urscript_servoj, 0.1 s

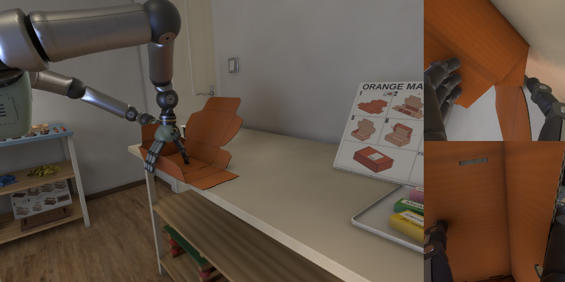R joints 102 12 -120 94 -63 16 -10, 497 -48 25, -10 0 -100, -100 -1 10, 126, tips 0 -76 145, 23 74 147, 0 74 147, -23 73 147. L joints 72 50 -106 74 1 58 11, 607 150 77, 6 -98 -21, 77 18 -61, 91, tips 0 55 145, 23 -54 147, 0 -54 147, -23 -55 146. Torso joints 703. Base. Camera 127 -892 326, 54 81 -24, 82 -57 -7
servoj([1.7872, 0.2168, -2.0865, 1.6418, -1.1022, 0.2744, -0.1686]) # right
rq_move(0) # right
set_thumb([0.000, -0.076, 0.145]) # right
set_index([0.023, 0.074, 0.147]) # right
set_middle([0.000, 0.074, 0.147]) # right
set_ring([-0.023, 0.073, 0.147]) # right
servoj([1.2586, 0.8777, -1.8419, 1.2885, 0.0253, 1.0189, 0.1866]) # left
rq_move(70) # left
set_thumb([0.000, 0.055, 0.145]) # left
set_index([0.023, -0.054, 0.147]) # left
set_middle([0.000, -0.054, 0.147]) # left
set_ring([-0.023, -0.055, 0.146]) # left
set_torso([0.703])
set_base([0.000, 0.000, 0.0000])

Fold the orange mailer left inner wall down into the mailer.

servoj([1.7766, 0.2097, -2.0927, 1.6178, -1.1059, 0.3031, -0.1853]) # right
rq_move(18) # right
set_thumb([0.000, -0.069, 0.148]) # right
servoj([1.1895, 0.7651, -1.7527, 1.1170, 0.0156, 1.1631, 0.2945]) # left
set_thumb([0.000, 0.054, 0.146]) # left
set_ring([-0.023, -0.055, 0.147]) # left
set_base([0.000, 0.000, 0.0002])
